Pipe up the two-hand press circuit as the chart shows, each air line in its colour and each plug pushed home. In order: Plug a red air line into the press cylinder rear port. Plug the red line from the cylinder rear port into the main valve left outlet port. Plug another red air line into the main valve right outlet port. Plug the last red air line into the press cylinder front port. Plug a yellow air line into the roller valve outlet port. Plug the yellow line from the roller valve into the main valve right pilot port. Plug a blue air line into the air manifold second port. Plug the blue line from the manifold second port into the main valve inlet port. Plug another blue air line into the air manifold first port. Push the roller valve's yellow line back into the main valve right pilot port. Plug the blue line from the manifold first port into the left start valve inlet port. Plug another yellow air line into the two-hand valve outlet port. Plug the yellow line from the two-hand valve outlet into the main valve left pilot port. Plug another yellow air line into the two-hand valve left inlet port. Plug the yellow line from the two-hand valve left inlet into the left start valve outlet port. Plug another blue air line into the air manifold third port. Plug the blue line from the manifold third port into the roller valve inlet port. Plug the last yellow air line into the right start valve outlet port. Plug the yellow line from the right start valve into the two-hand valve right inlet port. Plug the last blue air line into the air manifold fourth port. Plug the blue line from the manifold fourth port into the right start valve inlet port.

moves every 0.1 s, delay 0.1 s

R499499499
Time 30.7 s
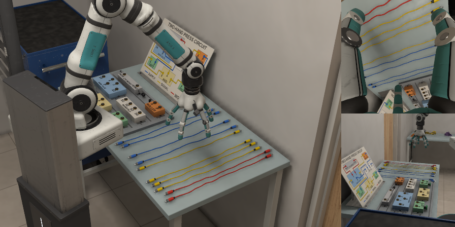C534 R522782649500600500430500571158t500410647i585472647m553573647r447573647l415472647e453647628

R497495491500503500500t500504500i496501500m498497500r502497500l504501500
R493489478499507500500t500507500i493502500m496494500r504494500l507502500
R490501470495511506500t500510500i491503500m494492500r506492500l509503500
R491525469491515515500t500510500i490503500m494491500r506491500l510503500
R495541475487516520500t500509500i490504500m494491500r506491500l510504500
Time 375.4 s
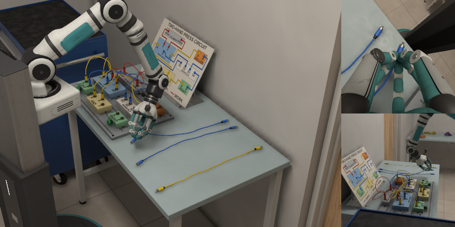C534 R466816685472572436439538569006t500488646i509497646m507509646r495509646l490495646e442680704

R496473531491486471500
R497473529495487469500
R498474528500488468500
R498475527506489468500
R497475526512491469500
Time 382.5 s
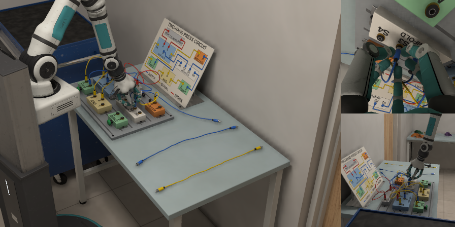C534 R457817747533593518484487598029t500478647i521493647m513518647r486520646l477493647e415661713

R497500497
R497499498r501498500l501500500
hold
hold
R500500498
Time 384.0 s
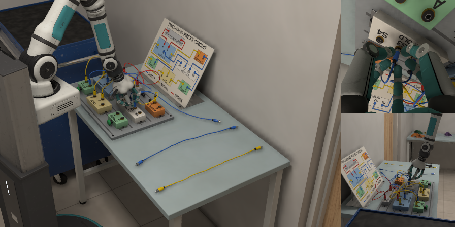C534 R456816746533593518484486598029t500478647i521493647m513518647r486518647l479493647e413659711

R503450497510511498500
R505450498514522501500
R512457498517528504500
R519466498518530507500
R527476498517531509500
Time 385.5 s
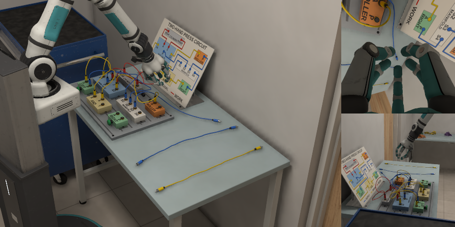C534 R496786744538587533593465486029t500478647i521493647m513518647r486518647l479493647e416653693

R532498497519528511500
R529498497519525508500
R527499497519523506500
R524501497518520504500
R521502498517518503500
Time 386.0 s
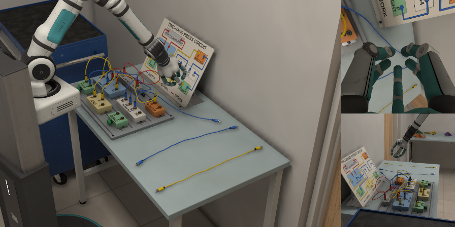C534 R513786743542580544577495436029t500478647i521493647m513518647r486518647l479493647e425659691

R519504498514517501500
R518506499512517499500
R516507499511517499500
R514509498509516498500
R513511499507516498500
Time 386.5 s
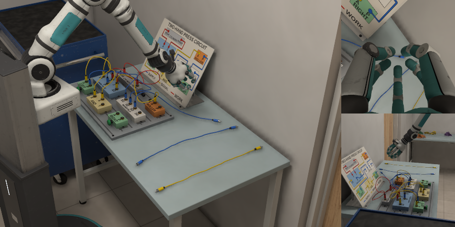C534 R523789743555569546553514416029t500478647i521493647m513518647r486518647l479493647e432664693

R512513499506517498500
R511514500505517498500
R510515500503518498500
R509516500501518498500
R508517499500518499500
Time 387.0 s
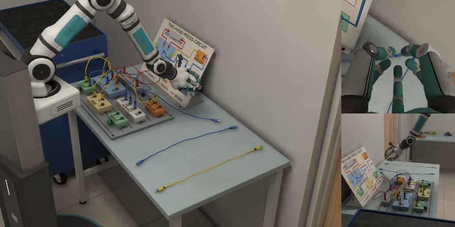C534 R530797743570564532524520405029t500478647i521493647m513518647r486518647l479493647e437672701

R508519499500518500500
R508519500500519500500
R508520500500520501500
R509521501500520502500
R509522501501521503500
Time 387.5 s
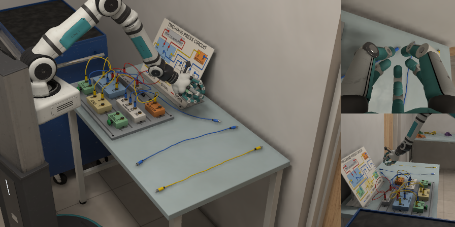C534 R536808742576564505490520403029t500478647i521493647m513518647r486518647l479493647e441684711

R510523499502523504500
R511524499503522505500
R511525499503515504500
R509522500502508502500
R505512499501503501500
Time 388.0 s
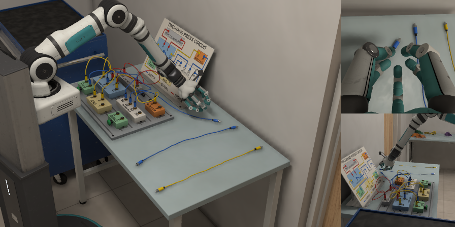C534 R542822742569570482456521413029t500478647i521493647m513518647r486518647l479493647e446700718

hold
hold
hold
hold
R500500499
R506505497501497500500
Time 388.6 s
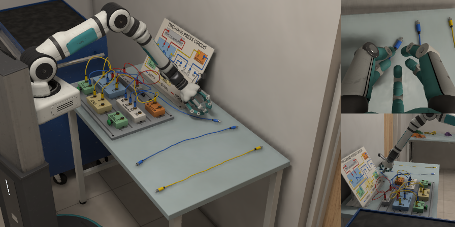C534 R543824742568571482455522414029t500478647i521493647m513518647r486518647l479493647e446701718

R512510494501494500500
R515513493500493500500
R514513494500493500500
R512512496501495499500
R508512497
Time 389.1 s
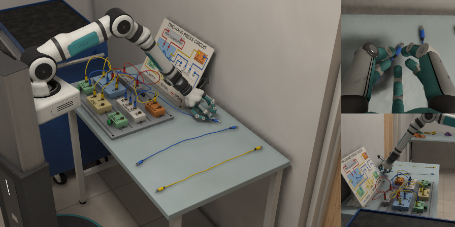C534 R550831740570571489464522409029t500478647i521493647m513518647r486518647l479493647e451707714

R505509499
R502506499
R500503499
Rr499502500
R500502499r498502501l497500501
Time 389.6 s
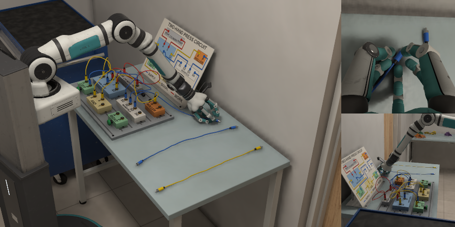C534 R552834740570570490465523409027t500478647i521493647m513518647r489517646l481493646e452711714

hold
Rt500502500i498501500m498498500r498501501l499501501
R499502499t500505500i494502500m496495500r501497501l503502501
R498503499t500508500i491503500m494493500r503494501l506503501
R497503499t500510500i494502500m496495500r504492501l508504501
R497503499t500505500i494502499m496495499r501497501l503502500
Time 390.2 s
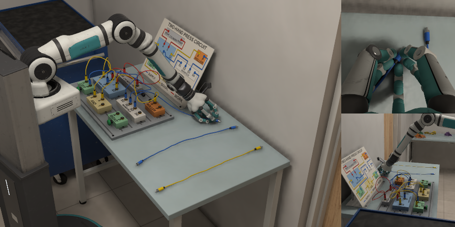C534 R551835740570570490465523409014t500485647i515495647m509513647r493512646l487494647e452711714

Rt500505500i495501499m497496499r498501500l503503500
R497502499t500506497i490503495m494491495r503492496l508504495
R497503499i491503495m494492495
R497503499t500505497i491503496r504492497
Rt500505497m495494496
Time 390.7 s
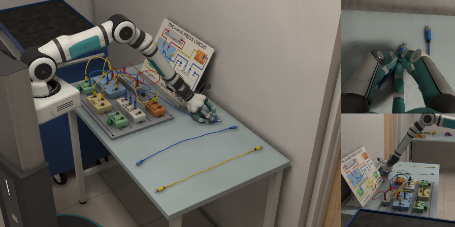C534 R551836740571570490465523409006t500489646i510496646m507508646r495510645l491495646e452711715

Ri493503496
hold
R498501499
R498496499t500501500i500500501m499500500r497500501l498501501
R498488499t500503498i496502497m496497497r501496498l503503498
R499473499t500505497i493503496m495494496r503493496l507504496
R499463499i492503495
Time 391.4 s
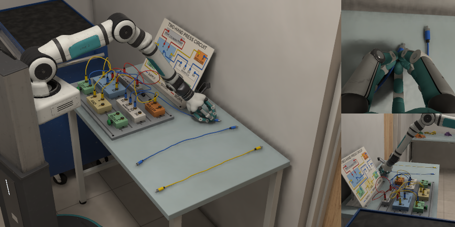C534 R550832740570570490465523409007t500488647i510497646m507509646r493510647l489495647e451706714

R499474499r504493496
Rt500505498
hold
hold
R499498499t500505497
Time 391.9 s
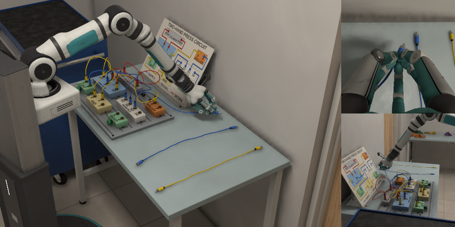C534 R551824740570570490465523409006t500489646i509497646m506509646r494510646l489495646e449702713

hold
hold
hold
hold
R489485500496495500500
R478471501491489500500
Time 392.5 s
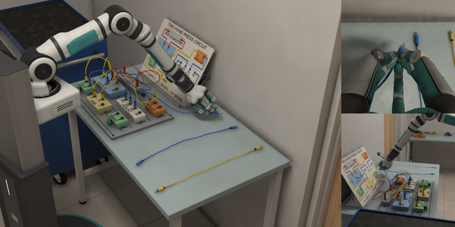C534 R549822740571570491468520408006t500489646i509497646m506509646r494510646l489495646e448698713

R473464502486482499500
R472464501481476497500
R474465501478473496500
R475467501478473496500
R475468501479473495500
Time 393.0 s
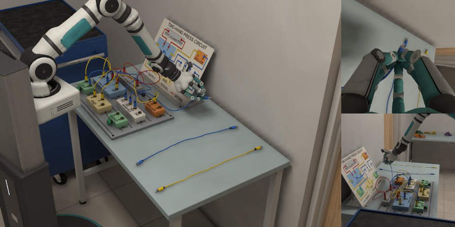C534 R535802741577564500511486402006t500489646i509497646m506509646r494510646l490495646e437678710

R475469500480473494500
R474472500480473494500
R472476501480473493500
R469481501481472493500
R467485501481472494500
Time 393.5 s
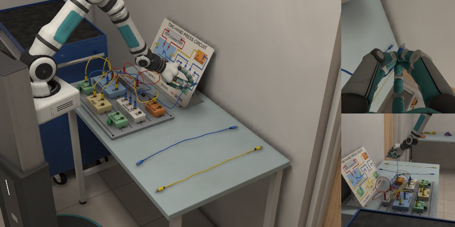C534 R519788743580558518553449433006t500489646i509497646m506509646r494510646l490495646e426664704

R466490501481472494500
R465495502482471493500
R465498501483471493500
R465499501483471493500
R464499501484470492500
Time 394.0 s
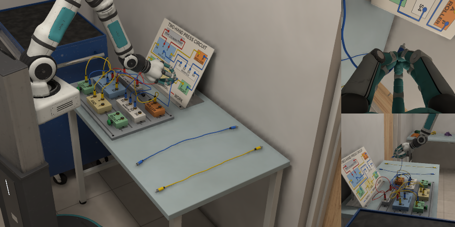C534 R499785745571558540566426490006t500489646i509497646m506509646r494510646l490495646e418656698

R464499501486470491500
R464499501487470491500
R464500502487469491500
R464500502488469490500
R463499502490469489500
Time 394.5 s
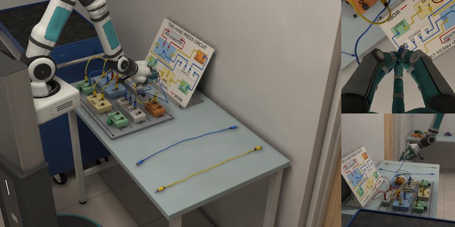C534 R479785747552560561541420544006t500489646i509497646m506509646r494510646l490495646e414652692

R464499502492468489500
R464499502492468489500
R464499502493468489500
R470499502495468488500
R495500500496469485500
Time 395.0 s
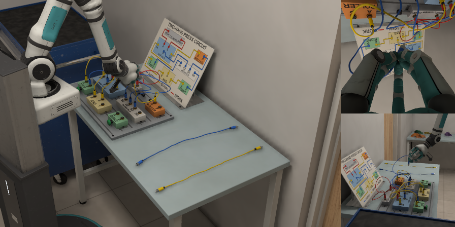C534 R458785749523562575488425565006t500489646i509497646m506509646r494510646l490495646e412651688

R522500499497470482500
R537500498497471481500
R541500497497472480500
R541499497496473479500
R540500497496473479500
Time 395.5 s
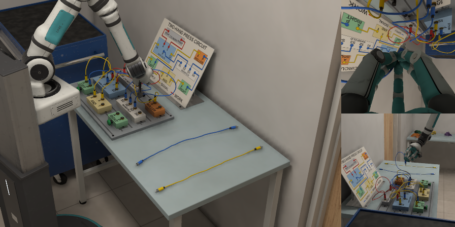C534 R475785748503562578431445547006t500489646i509497646m506509646r494510646l490495646e425657686

R538504497495473480500
R536511497494472480500
R532520498494471482500
R526530499493471485500
R516536500492471487500
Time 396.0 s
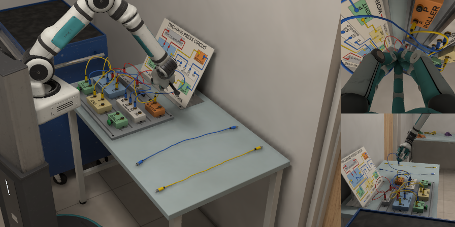C534 R494795747485572568403477503006t500489646i509497646m506509646r494510646l490495646e440671689

R509538500493473490500
R505534500495483494500
R502527500497493498500
R500514499499498500500
hold
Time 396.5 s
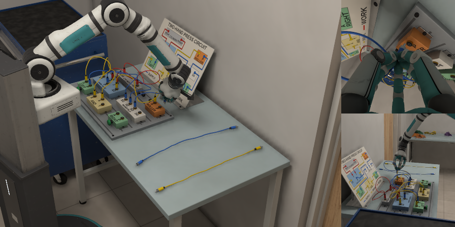C534 R497812747474579556404485476006t500489646i509497646m506509646r494510646l490495646e449684693

R499499499
hold
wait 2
R499499500
R499498501
hold
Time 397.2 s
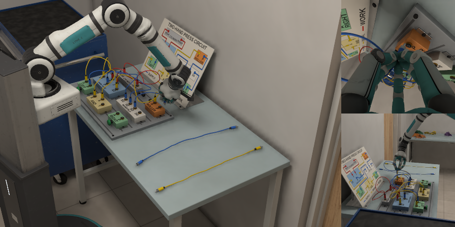C534 R497811747474579556404485476006t500489646i509497646m506509646r494510646l490495646e449684693

hold
hold
R494502499501500499500
R489504499502499499500
R488504499503499499500
R489505500503500499500
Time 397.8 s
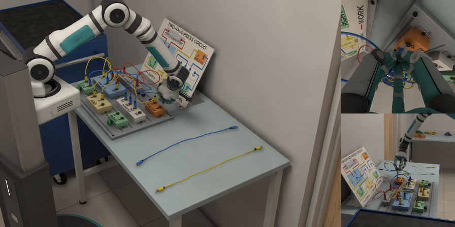C534 R494813747474578557404487475006t500489646i509497646m506509646r494510646l490495646e449684693

R490506502
R492506504
R496505502
R499504499
hold
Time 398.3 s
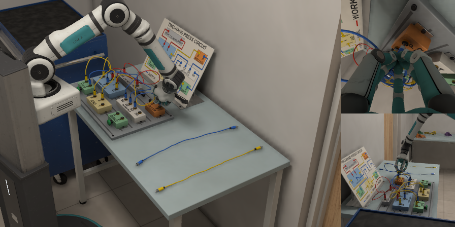C534 R490816748475577559404488475006t500489646i509497646m506509646r493510646l490495646e449685694

hold
hold
R499501500495500498500
R499500501490500496500
R499500502487499495500
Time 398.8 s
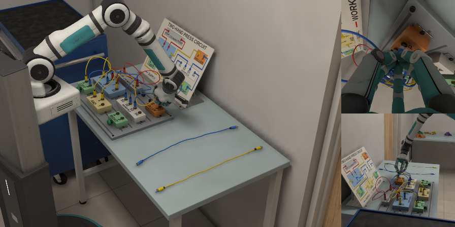C534 R491816748477580555404488476006t500489646i509497646m506509646r493510646l490496646e447683696

R499500501487499494500
R498501501487500494500
R499501501487500495500
R499504500492500497500
R499507500
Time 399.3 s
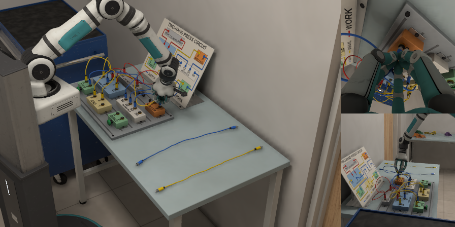C534 R491815749484592536403492477006t500489646i509497646m506509646r493510646l490495646e442678701

R499509499499500499500
R499510499
R499510499
R499510499
hold
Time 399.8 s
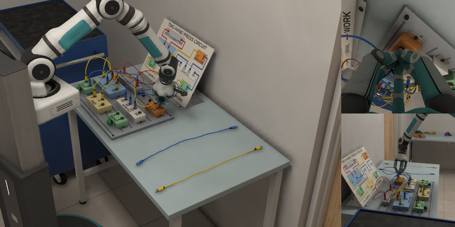C534 R491817748485592536403493477006t500489646i509497646m506509646r494510646l489495646e443679701

R498508499
R498504499t500506497i492503496m495493496r504491496l508504496
R497499500i491503495m494492495r505490495l509505495
R497497500t500507496i490503494m494491494r506489494l510505494
R498496499t500505497i493502496m496494496r504493496l507504496
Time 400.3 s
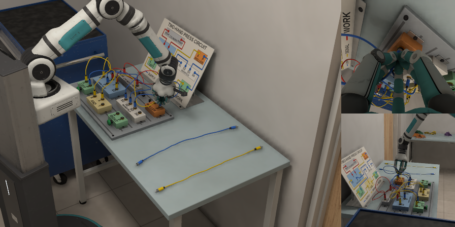C534 R491817748485592535403493477006t500489646i509497646m506508646r494510646l490495646e442679701

hold
R499497499t500506497i492503495m495493495r504492495l508504495
Ri491503494m494492494r505491494l509505494
Rt500508496i490504494m493491494r506490494l510505494
Rm493491493r506490493l511505493
R499499499t500503497i495502496m497496496r503494496l506504496
R499500499t500495499i505499499m503504499r497502499l496500499
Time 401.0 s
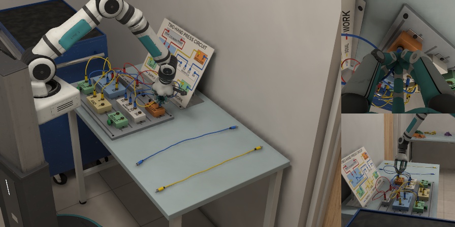C534 R491816748485593535403493478005t500489646i509497646m506508646r494510646l490495646e442678701

Rt500489500i512497500m507509500r493508500l490498500
Rt500490501i511497501m506509501r492509500l489498500
Rr492509501l489498501
R500500499r494507501l493499501
R500500498t500499500l498500501
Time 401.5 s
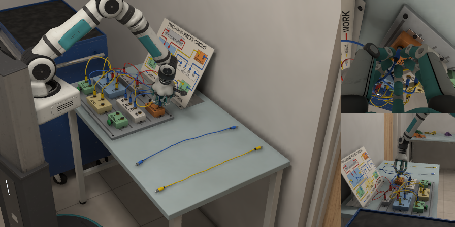C534 R491817748485593535403493478027t500478647i520494646m512517646r487518646l479493646e442678701

R501500497m501501500
R501499496r498501501
R501499496r499500501l501500500
Rr500499501
Rr502498500
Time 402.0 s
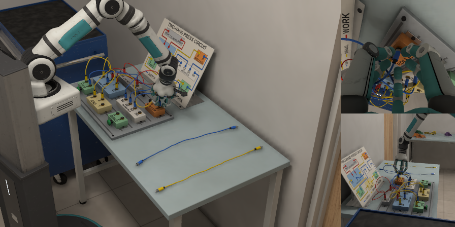C534 R492817747485593535403493478031t500478646i521494646m513518646r484521647l478493647e443679700

Rr502498500
hold
Rr501499500
R499497499
R499484498501500498500
R499467497502501496500
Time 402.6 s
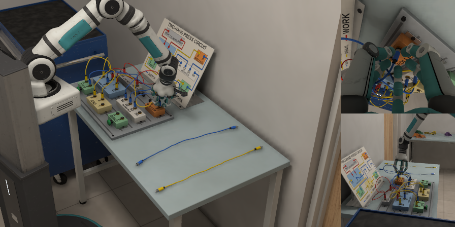C534 R491816747485593535403493477029t500478646i521494646m513518646r486518647l479493647e441676700

R499453496504503492500
R499446493505506487500
R499449481505511483500
R500457467504515481500
R502473453499517482500
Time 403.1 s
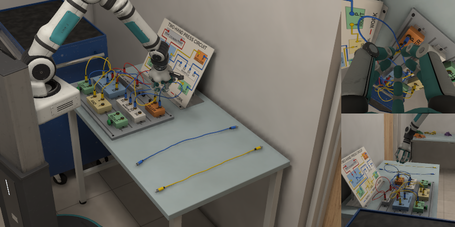C534 R492790741512590542402518491029t500478646i521494646m513518646r486518647l479493647e420655689

R504488446493518484500
R504499447490518488500
R503503452488516491500
R504505460488513492500
R503505472490509495500
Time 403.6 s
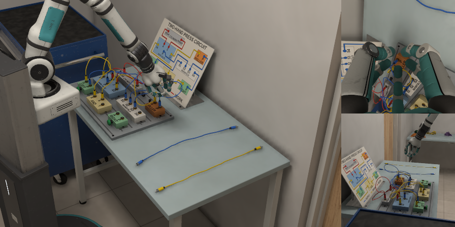C534 R495785713545587520411542516029t500478646i521494646m513518646r486518647l479493647e409648683

R501506481492506497500
R500507484493505498500
R501506484494505499500
R502505484494505498500
R501504484494504498500
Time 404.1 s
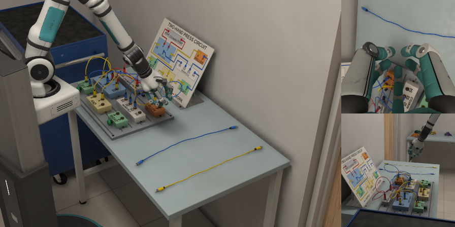C534 R496788702551586502415549520029t500478646i521494646m513518646r486518647l479493647e411649683

R501506482493505498500
R504513471486509499500
R505520460479512501500
R506524454475515505500
R507525451474517508500
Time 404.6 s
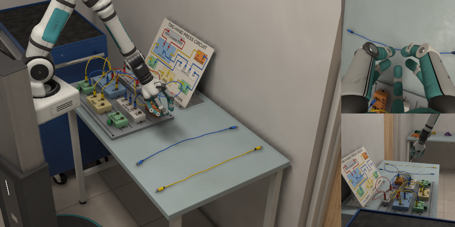C534 R498796685549582472419555519029t500478646i521494646m513518646r486518647l479493647e423656688

R506525451476520512500
R506525451479523515500
R507525451484526516500
R507524452490528516500
R507523452496529515500
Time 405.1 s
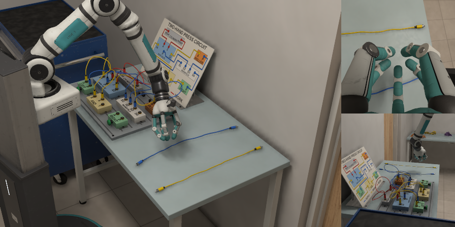C534 R501809657506571430417542536029t500478646i521494646m513518646r487518647l479493647e448680687

R507523451500530514500
R506522454503528511500
R505520459506524508500
R503515466505517504500
R502512473502510500500
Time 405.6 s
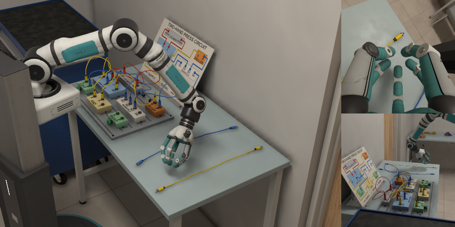C534 R503821633456570444438522575029t500478646i521494646m513518646r486518647l479493647e461704669

R501506484500505499500
hold
R499499500
hold
hold
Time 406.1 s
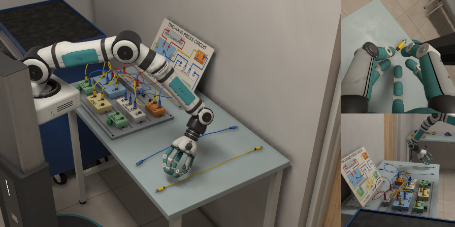C534 R504824628453571447443521580029t500478646i521494646m513518646r486518647l479493647e461707666

R494504495501502498500
R488510490502505497500
R484512487503506497500
R484512486503506496500
R487513489502505497500
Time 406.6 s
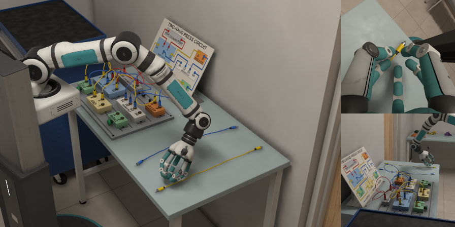C534 R499829623452574453450521584029t500478646i521494646m513518646r486518647l479493647e461706661

R491513493501502499500
R494511496
R496507498
R498503499
R498502499
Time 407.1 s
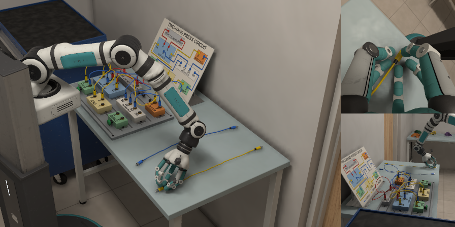C534 R496834621452576455453521586027t500478646i521494646m513518646r489517646l481493646e461709659

Rl497501501
Rr496502502l496500502
Rt500501500i499500500r497501502l497501502
R498502500t500504500i496501500m498497500r500497501l501502501
Rt500508500i493502500m495494500r502495501l505503501
R499503501t500510500i490503500m494491500r503492501l507504501
Rt500503499i496501498m497497498r500497499l501502499
